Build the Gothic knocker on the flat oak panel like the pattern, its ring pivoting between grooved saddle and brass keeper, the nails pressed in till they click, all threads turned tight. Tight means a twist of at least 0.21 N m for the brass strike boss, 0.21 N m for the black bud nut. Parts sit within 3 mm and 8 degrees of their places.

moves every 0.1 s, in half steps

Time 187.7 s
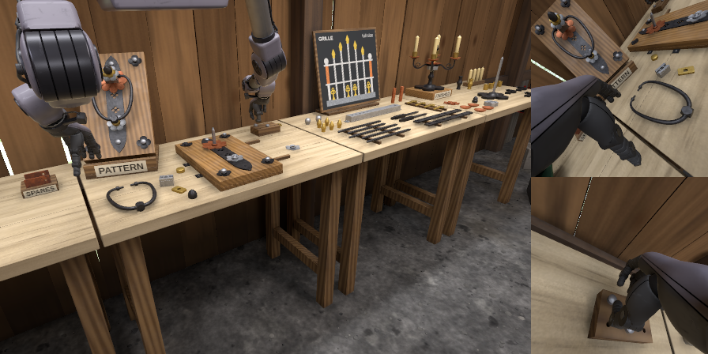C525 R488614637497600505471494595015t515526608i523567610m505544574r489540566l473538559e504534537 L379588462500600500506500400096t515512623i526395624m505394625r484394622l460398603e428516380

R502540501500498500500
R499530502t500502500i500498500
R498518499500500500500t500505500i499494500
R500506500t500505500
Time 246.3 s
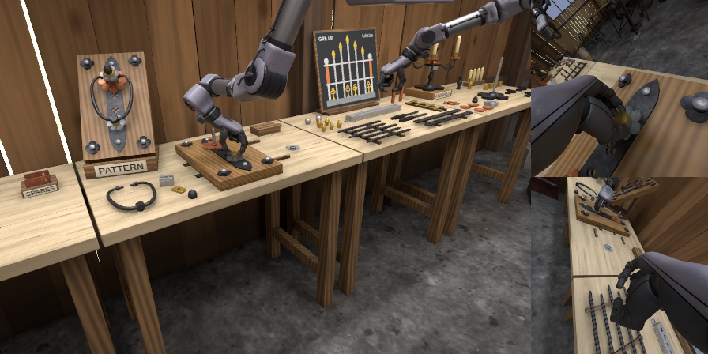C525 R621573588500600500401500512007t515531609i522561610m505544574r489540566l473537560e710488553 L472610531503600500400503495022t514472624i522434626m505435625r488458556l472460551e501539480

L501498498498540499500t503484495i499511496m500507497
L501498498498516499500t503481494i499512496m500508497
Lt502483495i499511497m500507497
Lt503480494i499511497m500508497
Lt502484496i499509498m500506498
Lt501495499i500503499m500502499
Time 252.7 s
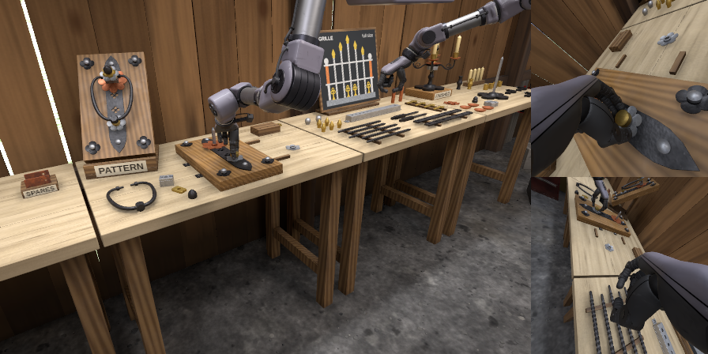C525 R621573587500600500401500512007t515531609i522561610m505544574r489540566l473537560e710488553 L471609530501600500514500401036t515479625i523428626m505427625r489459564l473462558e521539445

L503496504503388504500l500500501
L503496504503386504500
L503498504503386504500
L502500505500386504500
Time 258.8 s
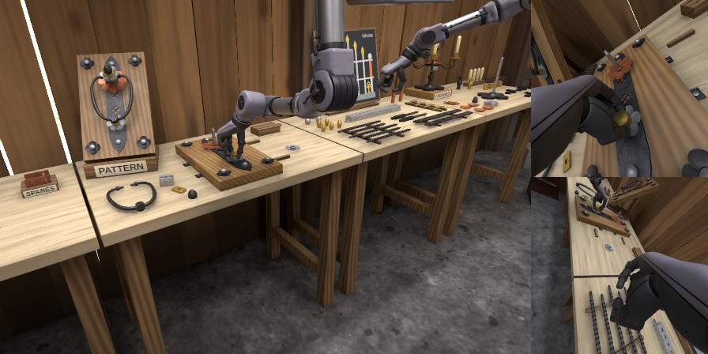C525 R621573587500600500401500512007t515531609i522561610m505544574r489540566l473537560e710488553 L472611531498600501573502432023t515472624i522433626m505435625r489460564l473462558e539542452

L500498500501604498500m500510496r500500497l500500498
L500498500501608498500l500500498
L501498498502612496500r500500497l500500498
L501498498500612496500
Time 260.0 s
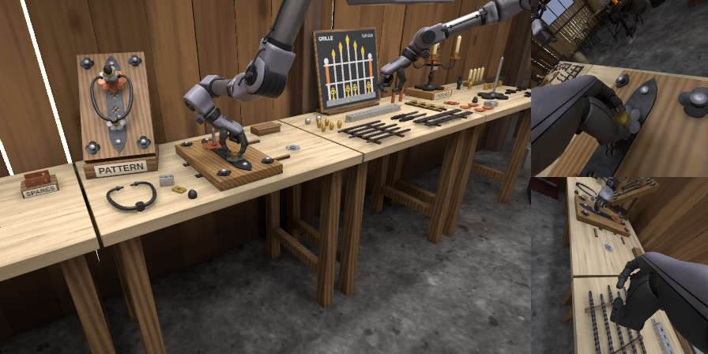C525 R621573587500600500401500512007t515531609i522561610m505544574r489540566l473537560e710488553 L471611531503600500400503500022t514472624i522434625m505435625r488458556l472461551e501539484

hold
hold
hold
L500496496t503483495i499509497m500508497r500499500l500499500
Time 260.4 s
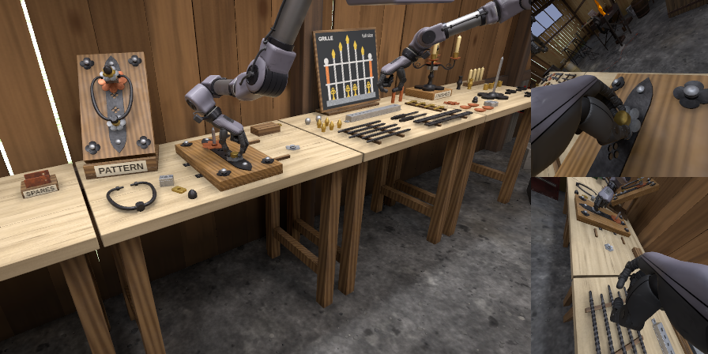C525 R621573588500600500401500512007t515531609i522561610m505544574r489540566l473537560e710488553 L472611531504600499400504507022t514472624i522434625m505436625r488458556l472461551e502539486

L500494496500494500500t501493498i500503499m500503499
L500492496500472500500t500501500i500499500m500499500r500501500l500501500
L500492496499444502500r500501500l500501500
L499494497499416502500t501500500i500499500
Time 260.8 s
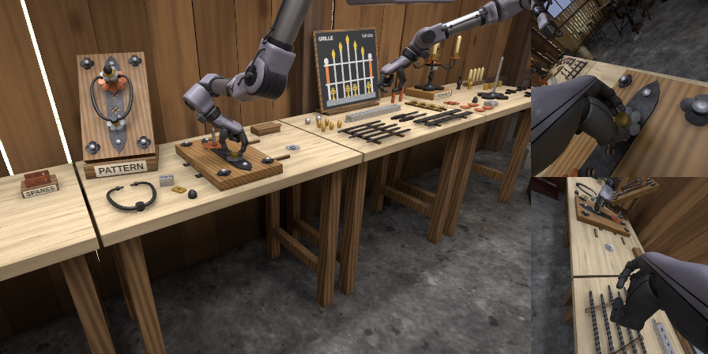C525 R621573587500600500401500512007t515531609i522561610m505544574r489540566l473537560e710488553 L472609531503600499402503480026t513474624i522433625m505433626r488458556l472461551e501539479

L501498498500396500500i500499500m500500499
L501498498502386501500t500502500i500497500m500498499
L501498498502384501500t500505500i501495500m500495500r500501502l500500502
L502498501502384501500t501504500r500501505l500501504
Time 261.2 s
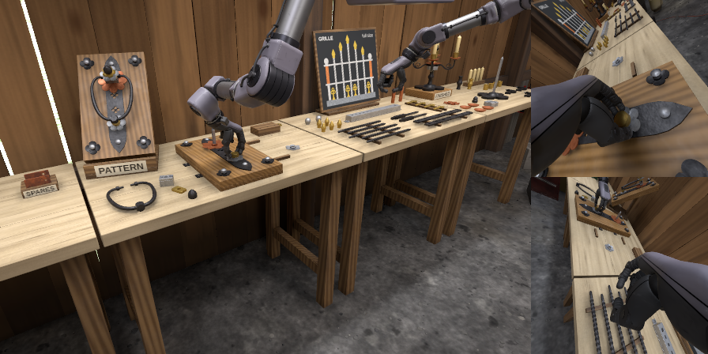C525 R621573587500600500401500512007t515531609i522561610m505544574r489540566l473537560e710488553 L472610530502600500447501415032t514477624i523429625m505430625r488459557l472461552e504537456

L502498501502384501500i500498500m500497500r500501507l500501506
L504498502504384502500m500499500r500501506l500501505
L503498504504388502500r500501505l500501504
L503496504503388504500
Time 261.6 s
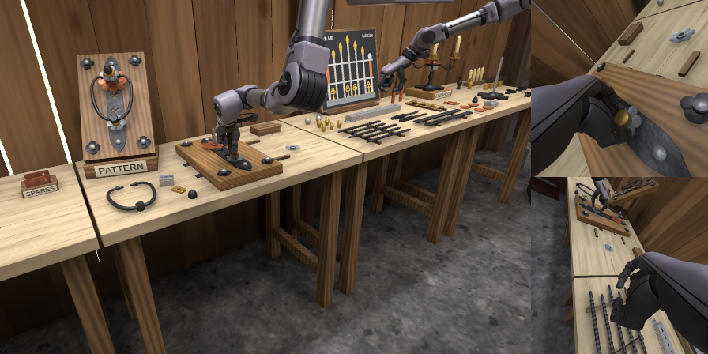C525 R621573587500600500401500512007t515531609i522561610m505544574r489540566l473537560e710488553 L472610530501600501527500404035t515478624i523428625m505428625r489460565l473462558e522539446

L501496503503390504500r500500502l500500502
L503496504503390504500
L501498503501388503500
L502498505500388504500
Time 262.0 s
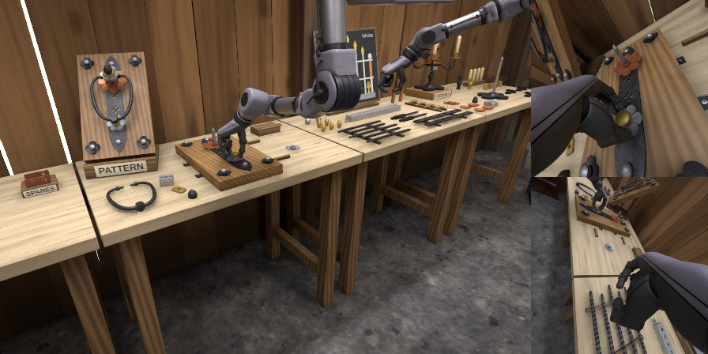C525 R621573587500600500401500512007t515531609i522561610m505544574r489540566l473537560e710488553 L472610530500600500588500452035t515478624i523428625m505428625r489460566l473462559e543543456

L500500504500388504500t500499500i500501500m500501500
L500502504502402505500t500495500i500505500m500505500
L498502504500424504500
L497500501501454503500t500495500i500505500m500505500
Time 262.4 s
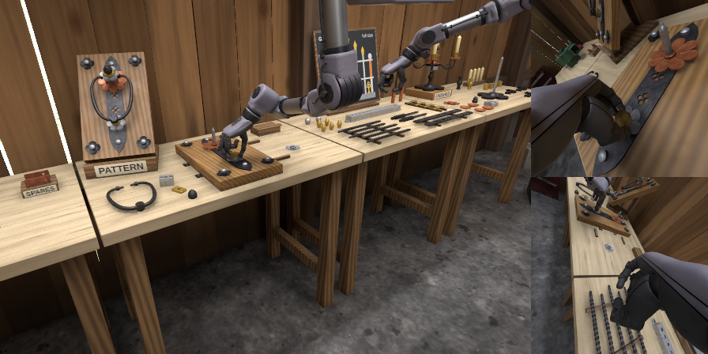C525 R621573587500600500401500512007t515531609i522561610m505544574r489540566l473537560e710488553 L472610531498600498599502515027t515475624i522432625m505432625r489460566l473462560e548545472

Lt500499500i500505500m500505500
L499500497t500501500i500505500m500505500
L501500498500500500500i500501500m500505500
Lt501492498i500504499m500502499
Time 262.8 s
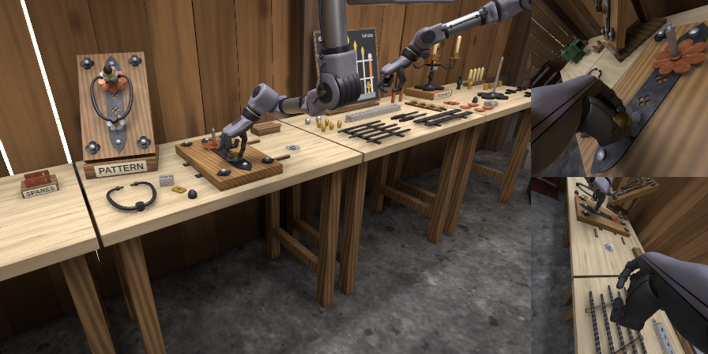C525 R621573587500600500401500512007t515531609i522561610m505544574r489540566l473537560e710488553 L471610531497600499598503518026t515476625i522434626m505436626r489460566l473462560e548545474

Lt503472491i499512496m500510495r500500498l500500498
Lt505458482i498521492m500518491r500500497
L500500500500512500500i498522492m500518491l500500497
L498500499500526500500i498523491m500519491r500500497
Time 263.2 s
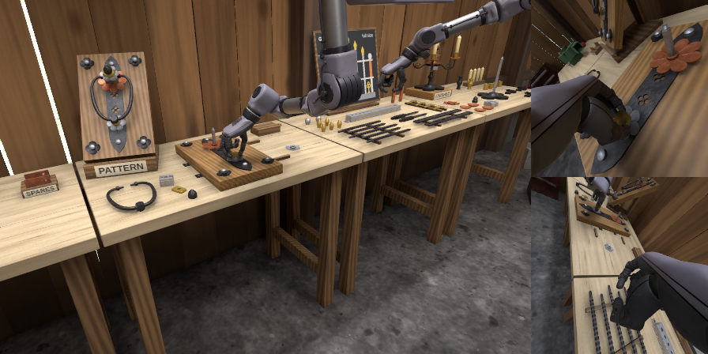C525 R621573587500600500401500512007t515531609i522561610m505544574r489540566l473537560e710488553 L472610531497600499599503512021t515472624i522435625m505436625r489460563l473462557e548545473

L498500499500548500500r500500497l500500498
L498500499500564500500t506457478i498525490m500521489l500500498
L499500497501574498500t506455476i498525489r500500497l500500498
L498500499501576498500m500521489l500500498
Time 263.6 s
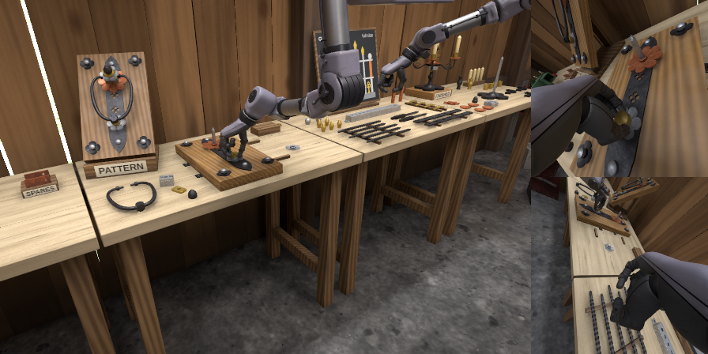C525 R621573587500600500401500512007t515531609i522561610m505544574r489540566l473537560e710488553 L472610531498600500596502472021t515472624i522435625m505437625r489460560l473462555e547544463

L498500499500576500500r500499497l500499498
L498500499502574501500
L498500499503570499500m500522489r500499498l500499498
L498500499501564498500
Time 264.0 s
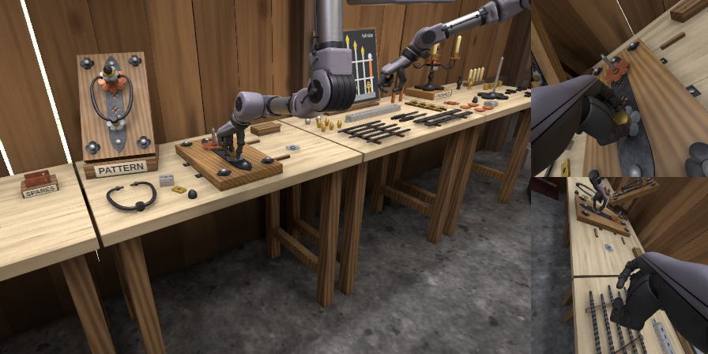C525 R621573587500600500401500512007t515531609i522561610m505544574r489540566l473537560e710488553 L472610531498600502563502422020t514472624i522435625m505437625r488459557l473461552e539542452

L498498499500554500500
L498498499500544500500r500499499l500499499
L498500499501540498500
L498498499501538498500
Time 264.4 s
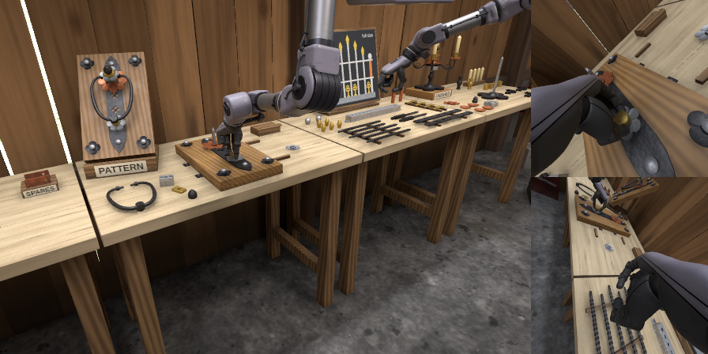C525 R621573587500600500401500512007t515531609i522561610m505544574r489540566l473537560e710488553 L472610531499600502535502406020t514471624i522435625m505436625r488458556l472460551e530541447

L498498499500534500500
L498500499500534500500
L498500499501532498500
L498498499501530498500
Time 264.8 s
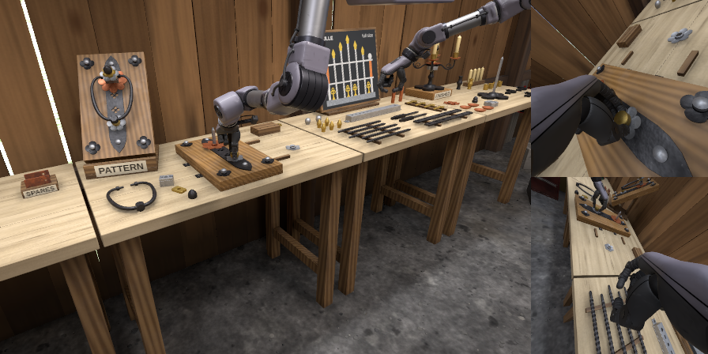C525 R621573587500600500401500512007t515531609i522561610m505544574r489540566l473537560e710488553 L472610531500600503512503401020t514471624i522435625m505436625r488458556l472460551e522539445

L498498499500528500500
L500500500498526499500
L500500500499524497500
L498498499501524498500t508456477i498526489r500499500
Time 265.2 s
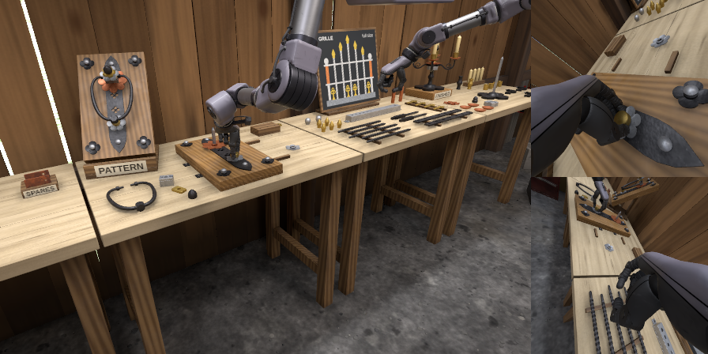C525 R621573587500600500401500512007t515531609i522561610m505544574r489540566l473537560e710488553 L472610531500600502495502400020t514471624i522435625m505436625r488458556l472460551e516538446

L498498499500524500500
L500500500500522500500
L500500500500522500500
L500498500500524500500
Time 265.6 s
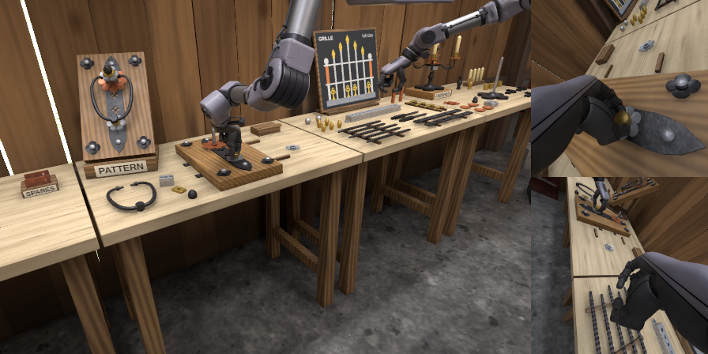C525 R621573587500600500401500512007t515531609i522561610m505544574r489540566l473537560e710488553 L472610531500600503476503403020t515471624i522435625m505437625r488457556l472460551e512537447

L500500500500524500500
L500500500499522497500
L500498500498522499500
L500500500500524500500
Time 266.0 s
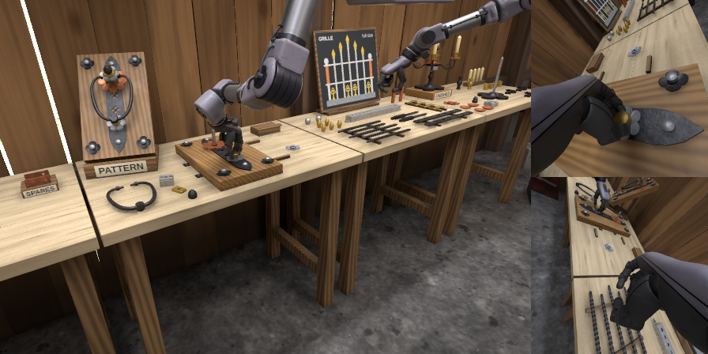C525 R621573587500600500401500512007t515531609i522561610m505544574r489540566l473537560e710488553 L472610531501600502460502408020t515472624i522435625m505437625r488457556l472460551e508537450

L500500500500524500500
L501498498500522500500
L501498498500522500500
L501500498501524498500
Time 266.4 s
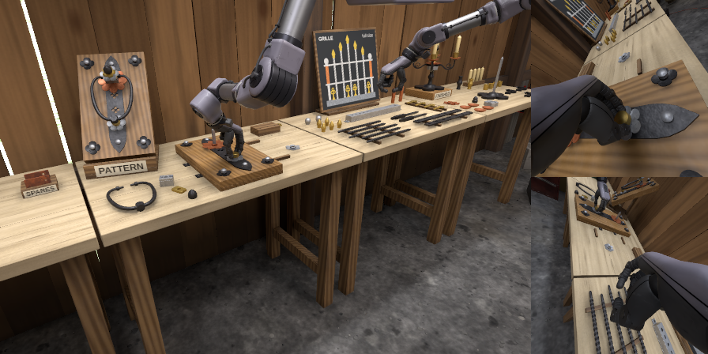C525 R621573587500600500401500512007t515531609i522561610m505544574r489540566l473537560e710488553 L472610531501600502445503417020t515472624i522435625m505437625r488457556l472460551e505537453

L500500500501524498500
L500498500498522499500
L501498498498522499500
L501500498500524500500
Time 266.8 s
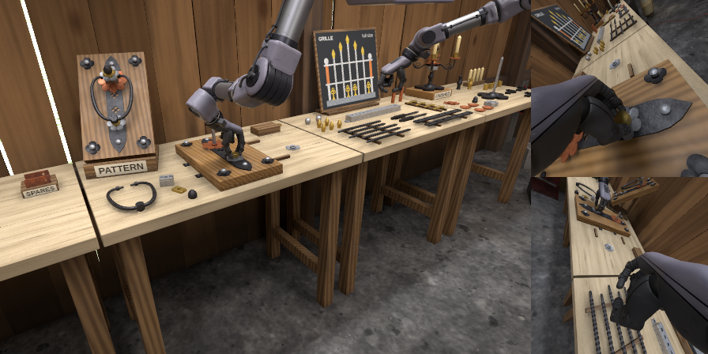C525 R621573587500600500401500512007t515531609i522561610m505544574r489540566l473537560e710488553 L472610531502600502432503427020t515471624i522435625m505437625r488457556l472460551e503538458

L501500498500524500500
L501498498500524500500
L501498498500522500500
L501500498500522500500
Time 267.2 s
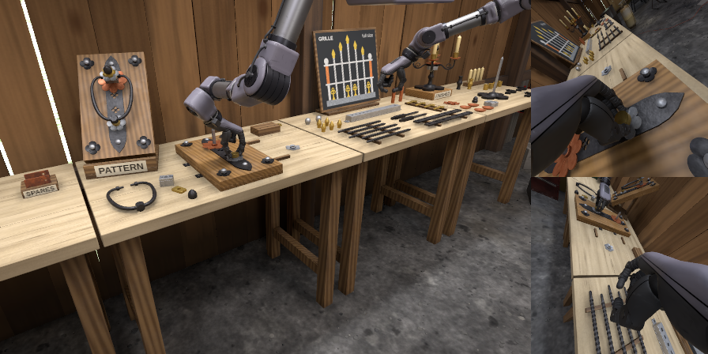C525 R621573587500600500401500512007t515531609i522561610m505544574r489540566l473537560e710488553 L472610531502600502422503438020t515472624i522435625m505437625r488457556l472460551e502538462

L501500498498524499500
L501498498498524499500
L501498498500522500500
L501500498500522500500
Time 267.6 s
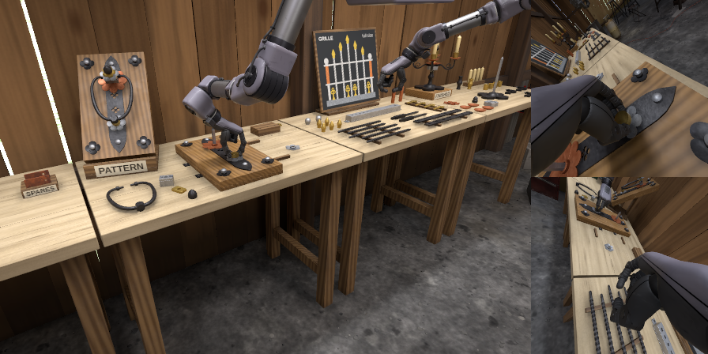C525 R621573587500600500401500512007t515531609i522561610m505544574r489540566l473537560e710488553 L472610531502600501411503454020t516472624i522435625m505437625r488457556l472460551e501539468

L501500498500524500500
L501498498500524500500
L501498498498518499500
L501500498498512499500
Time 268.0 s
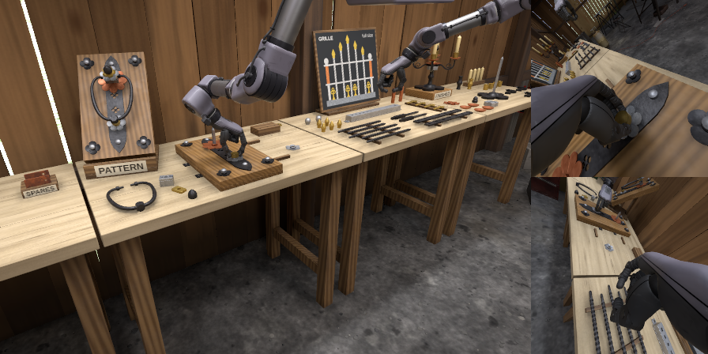C525 R621573587500600500401500512007t515531609i522561610m505544574r489540566l473537560e710488553 L472610531503600501406503467020t517472624i522435625m505438625r488457556l472460551e501539473

L501500498500508500500t503456476
L502498496500508500500
L500498496500508500500
L499500497501508498500
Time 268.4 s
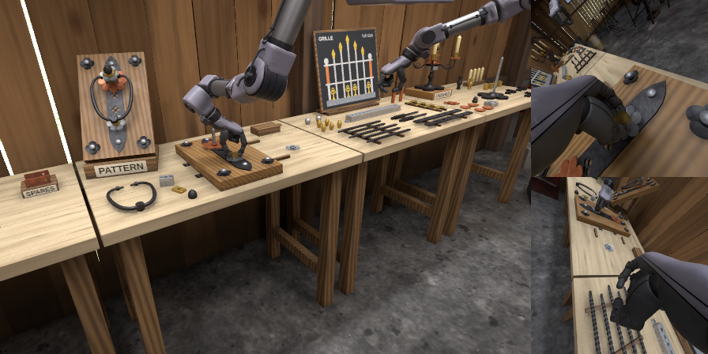C525 R621573588500600500401500512007t515531609i522561610m505544574r489540566l473537560e710488553 L472611531503600501404503472020t516472624i522435625m505437625r488457556l472460551e501539475

L501498498498508499500
L501498498498508499500
L501500498500508500500
L501498498500508500500
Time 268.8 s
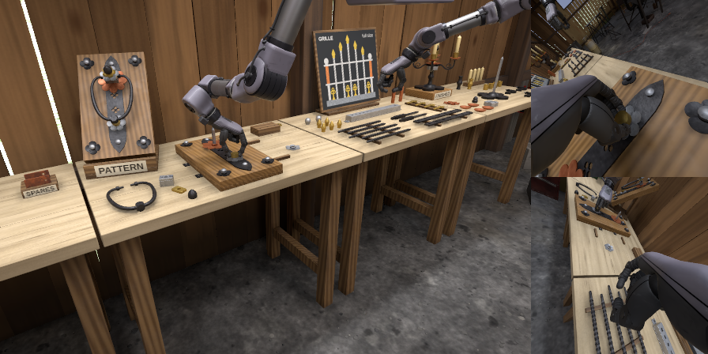C525 R621573587500600500401500512007t515531609i522561610m505544574r489540566l473537560e710488553 L472611531503600501403503478020t516472624i522435625m505437625r488457556l472460551e501539477

L501498498500510500500
L501500498500510500500
L501498498500508500500
L501498498500508500500
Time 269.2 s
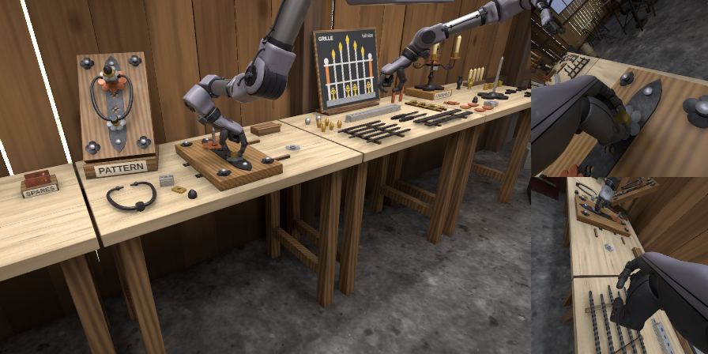C525 R621573587500600500401500512007t515531609i522561610m505544574r489540566l473537560e710488553 L472610531503600500401503483020t516472624i522435625m505437625r488457556l472460551e501539478

L501500498500508500500
L501498498500508500500t503456477
L501498498500510500500
L499500497498510499500
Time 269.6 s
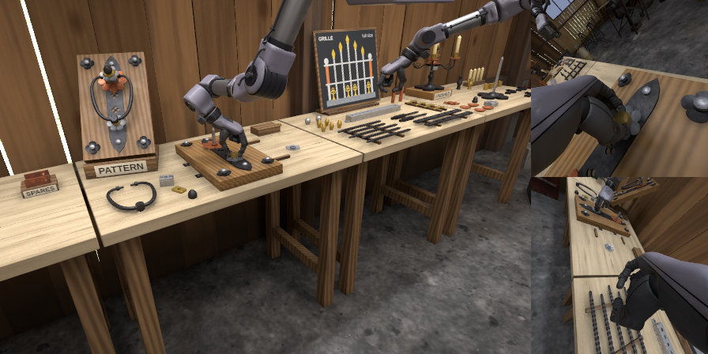C525 R621573587500600500401500512007t515531609i522561610m505544574r489540566l473537560e710488553 L472611531503600500401503489020t516472624i522435625m505437625r488457556l472460551e501539480

L499498497498508499500
L500500500500500500500
hold
hold
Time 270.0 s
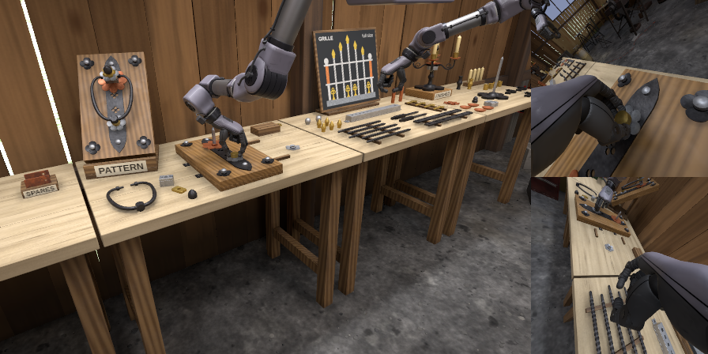C525 R621573587500600500401500512007t515531609i522561610m505544574r489540566l473537560e710488553 L472611531503600500401503489020t516472624i522435625m505437625r488457556l472460551e501539481

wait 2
Lt502457479i498525490m500520489
Lt500478493i499512497m500510496
Lt500501500i500501500m500501500
Li500499500m500499500
hold
Lt499500500m500499500
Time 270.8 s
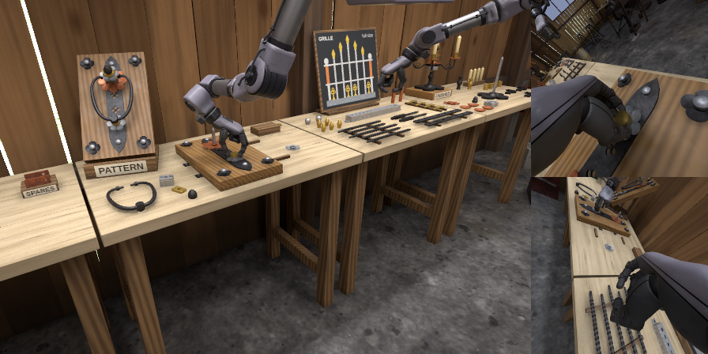C525 R621573587500600500401500512007t515531609i522561610m505544574r489540566l473537560e710488553 L472611531503600500401503489026t516475624i522433626m505435625r488457556l472460551e501539481

Li500499500m500499500
Lt499505499i500495499m500495499r500501501l500500501
Lt499506499i501492499m500492499r500502505l500501504
Lt499505500i501495500m500493500r500501505
L500500500t500501500i500499500m500497500r500501505l500501505
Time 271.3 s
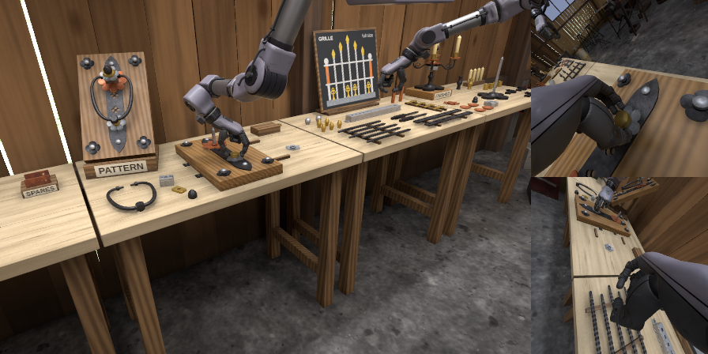C525 R621573587500600500401500512007t515531609i522561610m505544574r489540566l473537560e710488553 L472611531503600500401503490038t515480624i523426625m505428625r488459560l473461555e501539481

Lt500499501m500500501r500501505l500501504
L502500501t500498500i500502500r500501505l500501504
hold
hold
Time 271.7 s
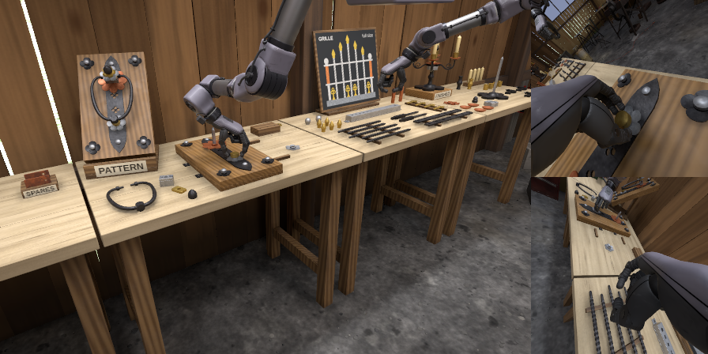C525 R621573587500600500401500512007t515531609i522561610m505544574r489540566l473537560e710488553 L472611531503600500401503490035t515478624i523428625m505428626r489460566l473462559e501539481

hold
L500492500500472500500
L500482500500442500500
L498474495500414500500
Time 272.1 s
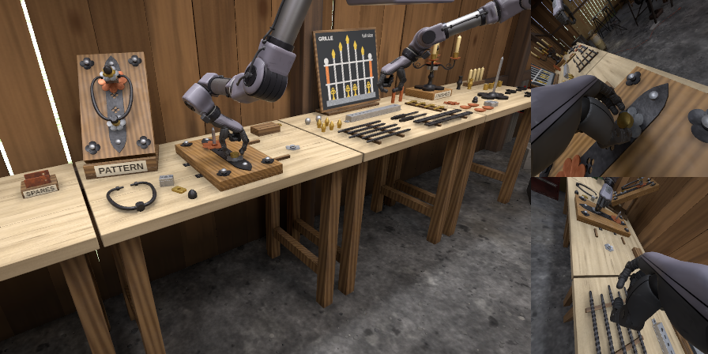C525 R621573587500600500401500512007t515531609i522561610m505544574r489540566l473537560e710488553 L472608531503600500407503463035t515478624i523428625m505428626r489460566l473462559e501539474

L499470497500398500500
L501466498502390501500
L503466499503392499500
L502470501503406499500
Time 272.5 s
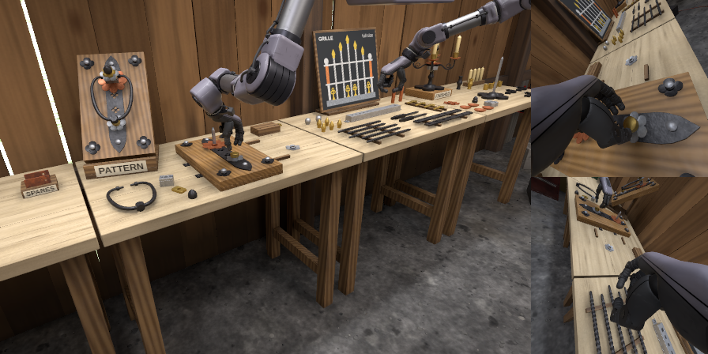C525 R621573587500600500401500512007t515531609i522561610m505544574r489540566l473537560e710488553 L472602531501600501453502412035t515478624i523428625m505428626r489460566l473462559e504535448

L496478498504426500500t500502500i500498500m500498499
L470488488504452502500t500503500i500497500
L442496469502474501500m500498500
L416500458500484500500i500499500
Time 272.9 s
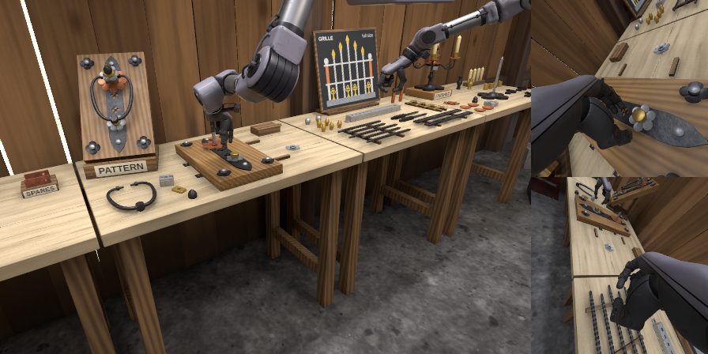C525 R621573587500600500401500512007t515531609i522561610m505544574r489540566l473537560e710488553 L463599527501600503490503401040t515481624i523426625m505426625r489460566l473462559e505530439

L404502450500484500500
L402502450500484500500
L404504450499484502500
L406506451499484502500
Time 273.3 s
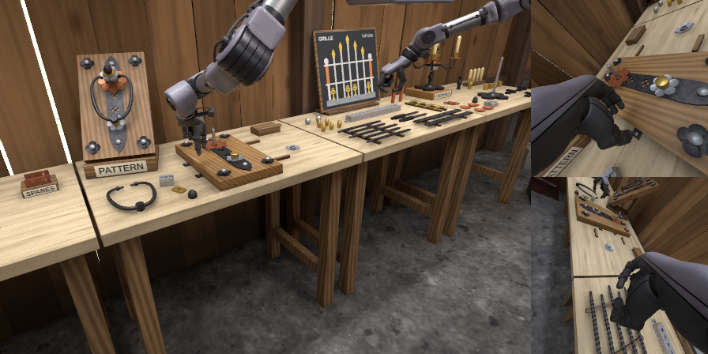C525 R621573587500600500401500512007t515531609i522561610m505544574r489540566l473537560e710488553 L445600518500600503501503400040t515481624i523426625m505426625r489460566l473462559e491520435

L404506450500484500500
L402508450499484502500
L408510452499484502500
L426518461500486500500
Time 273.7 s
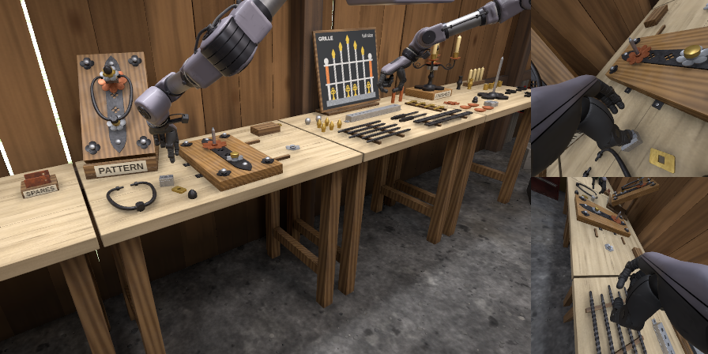C525 R621573587500600500401500512007t515531609i522561610m505544574r489540566l473537560e710488553 L425602507500600503513503401040t515481624i523426625m505426625r489460566l473462559e482516438

L445518471500490500500
L473514487
hold
hold
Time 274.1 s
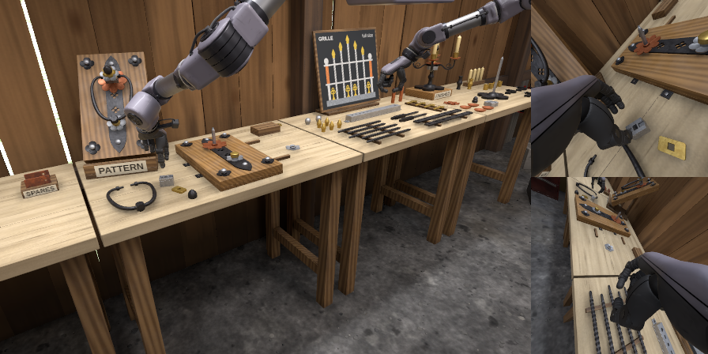C525 R621573587500600500401500512007t515531609i522561610m505544574r489540566l473537560e710488553 L417604504500600503517503402040t515481624i523426625m505426625r489460566l473462559e480517443

L501500498
hold
L500504500
L500526500499498502500
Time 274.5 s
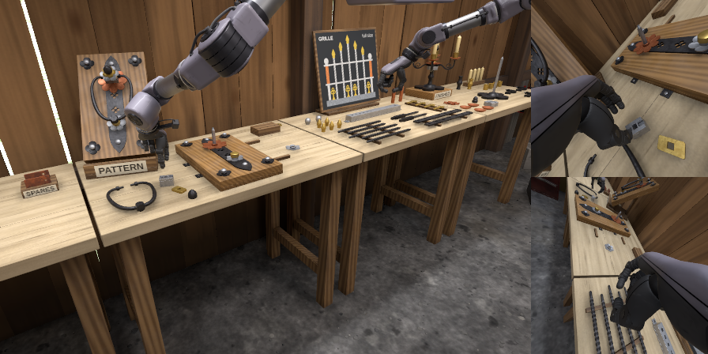C525 R621573587500600500401500512007t515531609i522561610m505544574r489540566l473537560e710488553 L417605503499600503517503402040t515481624i523426625m505426625r489460566l473462559e480517443

L500550500
L500556500
L500550500
L500540500
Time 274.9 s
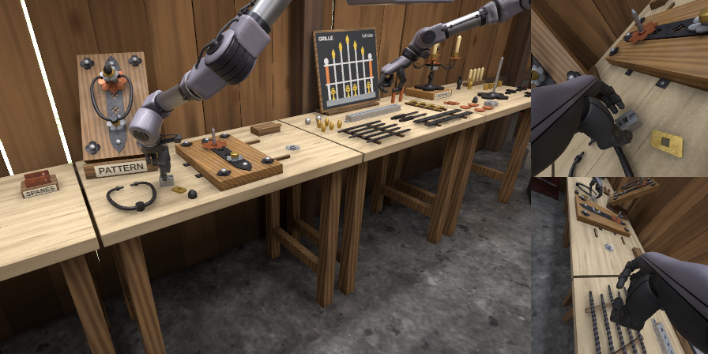C525 R621573587500600500401500512007t515531609i522561610m505544574r489540566l473537560e710488553 L417616503499600503518503402040t515481624i523426625m505426625r489460566l473462559e482523453

L502530501t500499500i500502500m500502500
L500516500t500495500i500505500m500505500
L498506499m500505500
Li500505500m500505500
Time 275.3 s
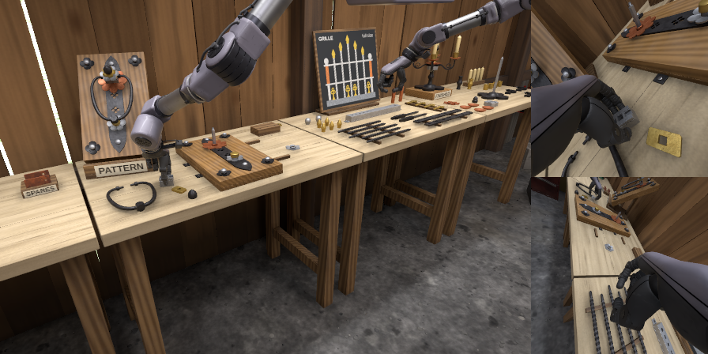C525 R621573587500600500401500512007t515531609i522561610m505544574r489540566l473537560e710488553 L417619503499600503518503402033t515477624i523430625m505430625r489460566l473462559e481524457

Lt500497500i500505500m500505500
Lt500497500i500505500m500505500
Lt500497500i500505500m500501500
Lt500497501i499505500
